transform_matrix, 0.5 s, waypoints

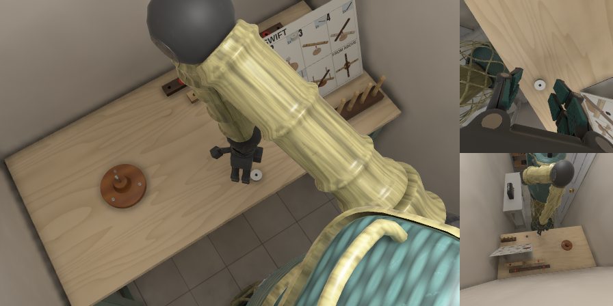R 492 -176 943, 0 1 -100, 64 -77 -1, 60. Base. Camera 164 101 2116, 31 -22 -93, -62 -78 -2
matrix: 0.767 0.641 -0.004 0.492 0.641 -0.767 0.006 -0.176 0.000 -0.007 -1.000 0.943; gripper: 0.060
base: 0.000 0.000 0.000

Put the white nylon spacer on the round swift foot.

matrix: 0.731 0.682 0.004 0.479 0.682 -0.731 -0.001 -0.213 0.002 0.003 -1.000 0.873
